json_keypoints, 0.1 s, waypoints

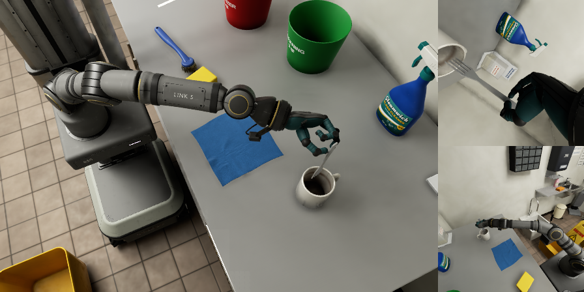R 579 502 230, 96 18 -20, -18 98 0, 3, tips 15 27 91, 15 48 92, 5 37 54. Camera 784 173 842, -45 17 -88, 40 92 -2
{"arm": {"points": [463.3, 481.0, 253.8, 580.9, 491.2, 229.6, 576.8, 513.4, 229.6], "thumb": [14.8, 27.0, 90.5], "index": [15.5, 47.6, 92.2], "middle": [5.3, 36.6, 54.4]}}

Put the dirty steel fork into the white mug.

{"arm": {"points": [457.9, 485.3, 206.8, 575.3, 496.6, 182.4, 571.5, 516.8, 182.5], "thumb": [15.2, 30.6, 88.8], "index": [16.2, 43.4, 90.0], "middle": [5.3, 36.6, 54.3]}}
